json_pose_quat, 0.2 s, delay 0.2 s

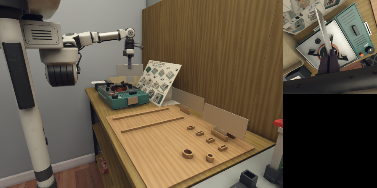R 709 248 1086, 0 -1 -100, -46 -89 1, 2. Base. Camera 139 -685 1217, 56 78 -29, 81 -58 1
{"arm": {"position": [0.709, 0.248, 1.086], "rotation": [0.003, 0.972, -0.236, 0.000], "gripper": 0.002}, "base": [0.000, 0.000, 0.000]}

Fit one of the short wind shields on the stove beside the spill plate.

{"arm": {"position": [0.681, 0.360, 1.090], "rotation": [0.000, 0.992, -0.130, 0.000], "gripper": 0.000}}
